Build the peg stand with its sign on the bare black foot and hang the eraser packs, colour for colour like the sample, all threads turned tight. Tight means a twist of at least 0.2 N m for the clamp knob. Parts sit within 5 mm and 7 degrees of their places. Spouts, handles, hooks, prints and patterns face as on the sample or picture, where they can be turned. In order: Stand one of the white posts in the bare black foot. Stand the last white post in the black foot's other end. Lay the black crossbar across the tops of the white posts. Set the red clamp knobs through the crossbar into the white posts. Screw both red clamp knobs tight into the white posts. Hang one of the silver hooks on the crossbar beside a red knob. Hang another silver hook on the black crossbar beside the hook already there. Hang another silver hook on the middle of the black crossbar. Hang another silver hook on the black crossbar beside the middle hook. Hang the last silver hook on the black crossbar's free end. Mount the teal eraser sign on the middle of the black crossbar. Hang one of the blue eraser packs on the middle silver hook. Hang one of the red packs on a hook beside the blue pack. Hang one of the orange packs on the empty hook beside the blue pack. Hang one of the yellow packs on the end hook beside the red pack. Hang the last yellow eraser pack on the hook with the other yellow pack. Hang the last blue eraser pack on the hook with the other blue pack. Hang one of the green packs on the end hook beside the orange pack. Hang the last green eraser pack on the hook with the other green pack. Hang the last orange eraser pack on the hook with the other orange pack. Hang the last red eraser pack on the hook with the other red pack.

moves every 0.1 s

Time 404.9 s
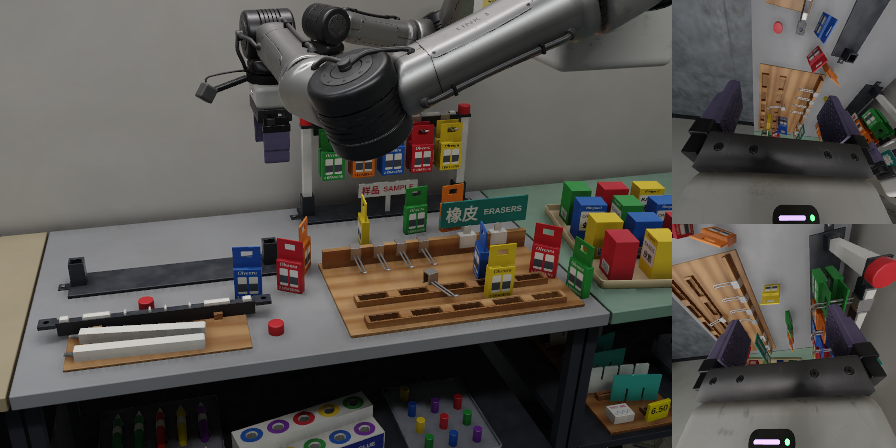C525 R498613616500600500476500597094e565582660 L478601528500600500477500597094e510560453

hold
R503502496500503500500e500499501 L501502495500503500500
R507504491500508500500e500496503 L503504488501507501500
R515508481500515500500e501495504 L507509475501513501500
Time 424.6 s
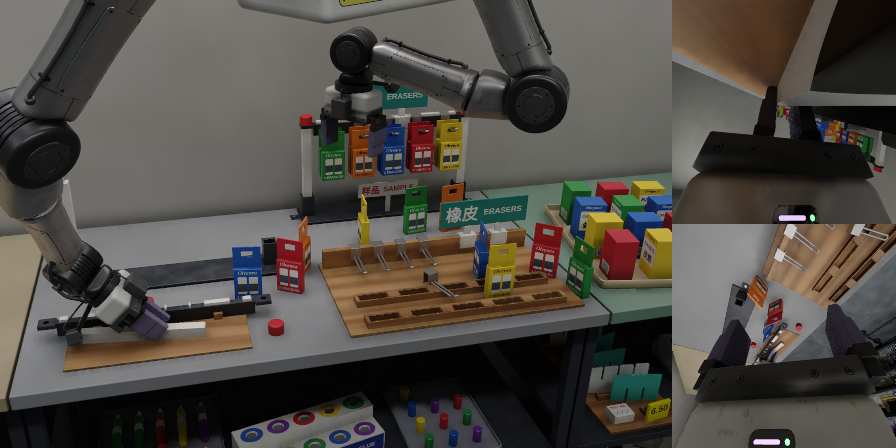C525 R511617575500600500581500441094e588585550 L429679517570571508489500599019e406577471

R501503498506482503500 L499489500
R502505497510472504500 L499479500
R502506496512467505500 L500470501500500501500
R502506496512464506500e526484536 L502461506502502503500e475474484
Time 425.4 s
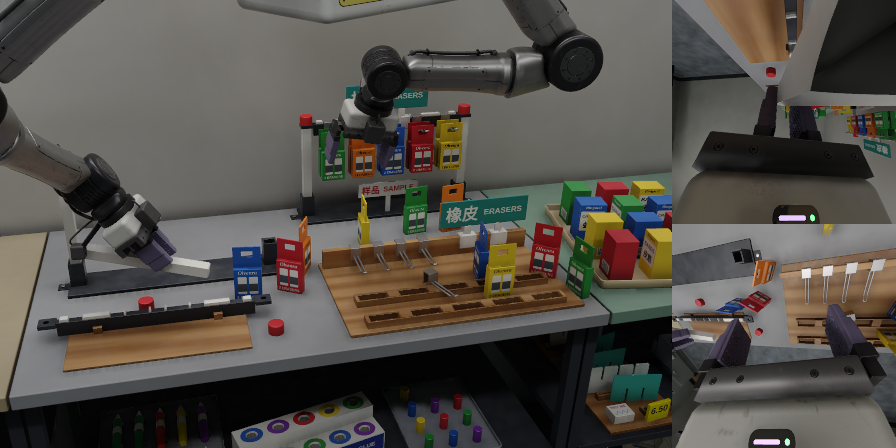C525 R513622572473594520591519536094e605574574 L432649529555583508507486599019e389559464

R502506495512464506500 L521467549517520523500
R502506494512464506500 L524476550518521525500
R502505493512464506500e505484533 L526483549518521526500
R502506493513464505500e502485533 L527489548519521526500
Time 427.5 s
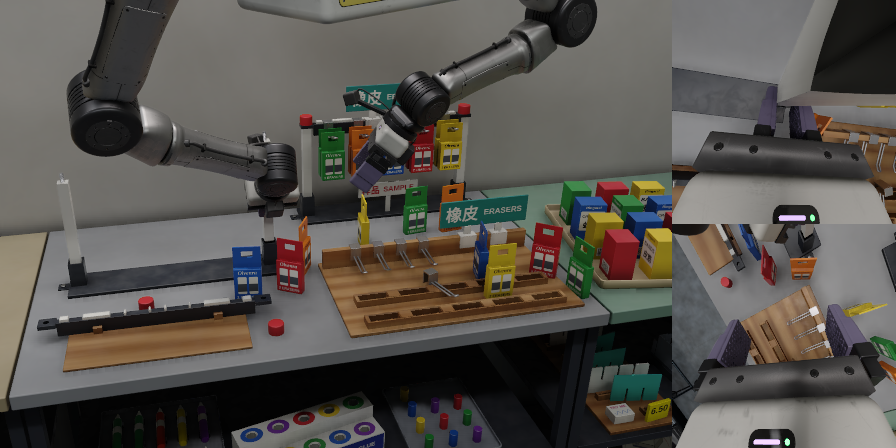C525 R514627566441581504507500600094e608561601 L470652583483571569597500524019e419580509

L501514500
L500521500
L500525500e515507502
L500522500e512505503
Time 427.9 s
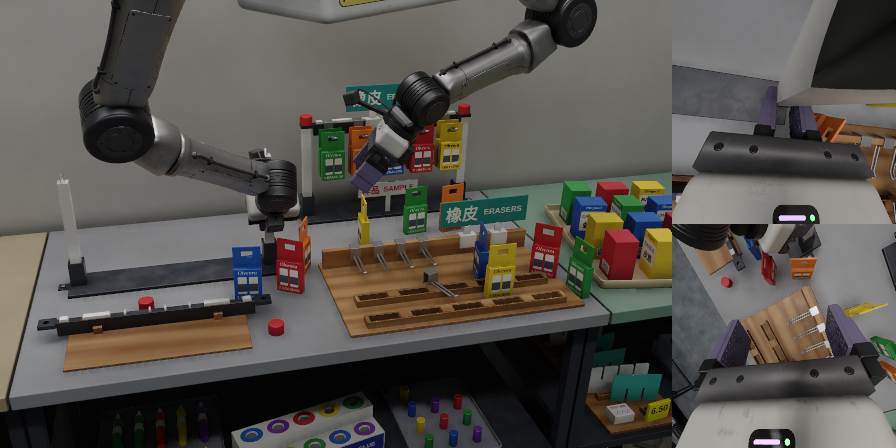C525 R514627566441581504507500600094e608561601 L470660583484571569597500523019e424582509

L500514500
hold
L500501500
hold
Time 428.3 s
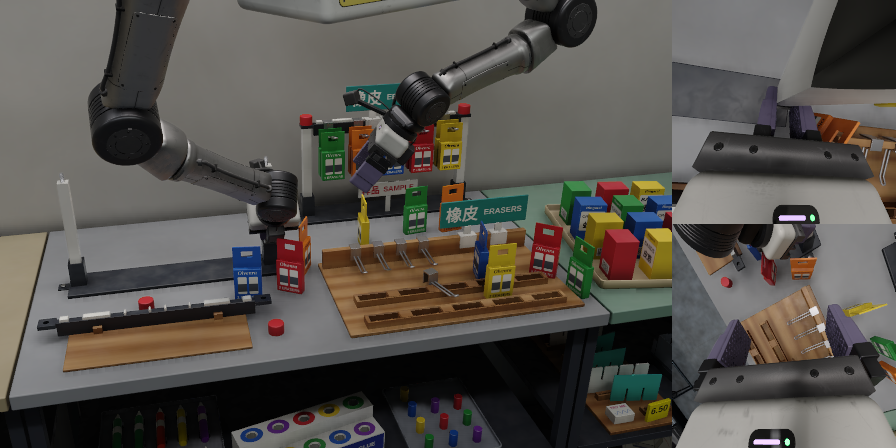C525 R514627566441581504507500600094e608561601 L470664583484571569597500523019e426583509

hold
L499500500500500500514
hold
hold
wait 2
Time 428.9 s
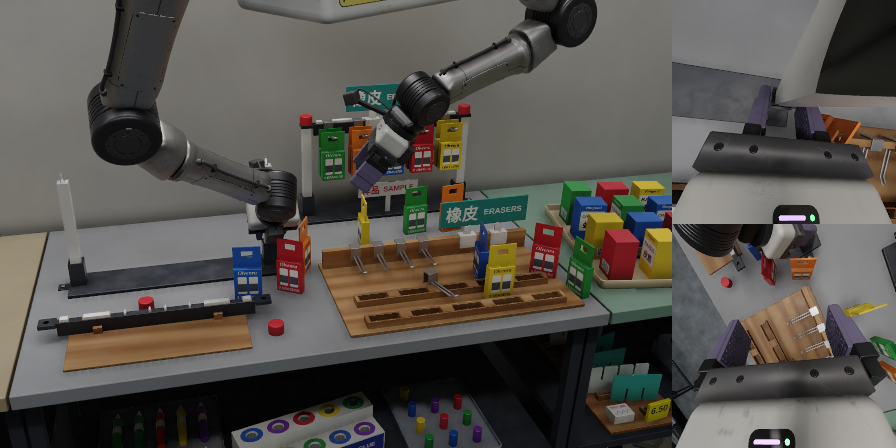C525 R514627566441581504507500600094e608561601 L470664583484571569597500523033e425583509

hold
L501497497
L502492492
L503486486500499500500
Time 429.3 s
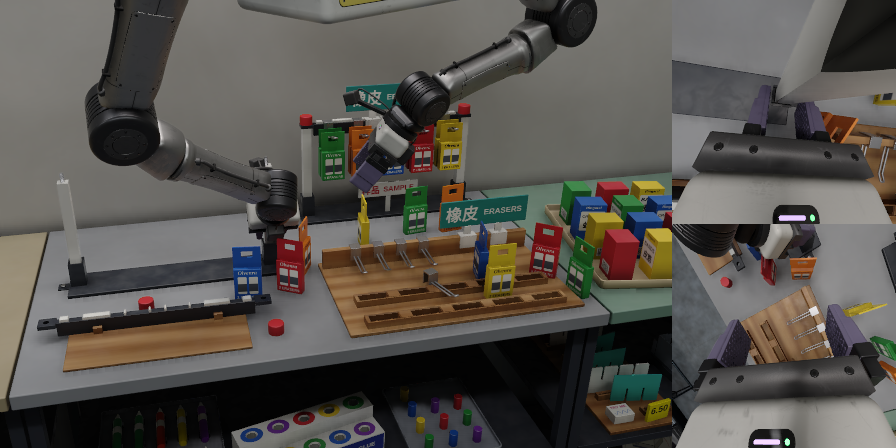C525 R514627566441581504507500600094e608561601 L470663582484571569597500523033e424583508

L503481481
L498477472498493497500e482496480
R500500500 L487475461495485492500e477495471
L476479456493477488500e476495462
